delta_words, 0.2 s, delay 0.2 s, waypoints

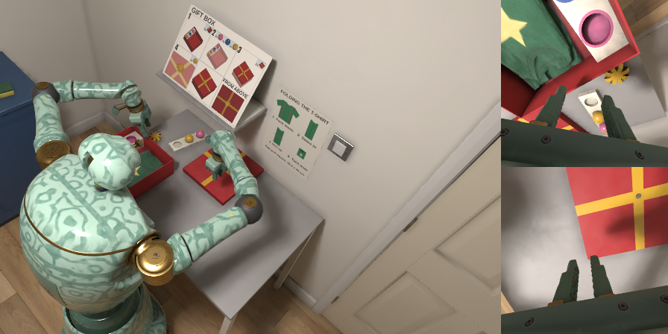R 59 1158 889, 0 100 1, 66 0 75, 19. L -258 1180 1116, 27 96 0, 2 -1 100, 52. Base. Camera 2097, 13 77 63, 99 -16 0

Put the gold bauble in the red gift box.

R right 0 tipaway 0 L right 55 down 10 away 28 ccw 10 tipright 7 open 3 B500500500
